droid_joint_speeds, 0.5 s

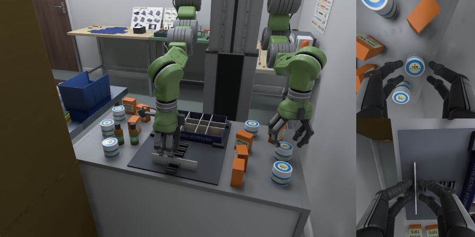R joints -9 40 36 18 142 115 -29, 662 -102 61, 0 0 -100, -100 0 0, 12, tips 19 -14 147, 18 14 146, -18 14 146, -18 -14 147. L joints 7 -11 79 40 128 138 45, 517 256 74, 0 1 -100, -26 97 1, 52, tips 18 34 146, 18 -34 146, -18 -34 146, -18 34 147. Torso joints 684. Base. Camera 1230 110 522, -83 -26 -50, -30 96 -1

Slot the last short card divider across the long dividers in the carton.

[0.00, 0.00, -0.03, 0.01, 0.01, -0.03, 0.01, 0.91, 0.000, 0.000, 0.000, 0.000, 0.000, 0.000, 0.000, 0.000, 0.000, 0.000, 0.000, 0.000, 0.00, 0.00, 0.00, 0.00, 0.00, 0.00, 0.00, 0.59, 0.000, 0.000, 0.000, 0.000, 0.000, 0.000, 0.000, 0.000, 0.000, 0.000, 0.000, 0.000, 0.000, 0.000, 0.000, 0.000]
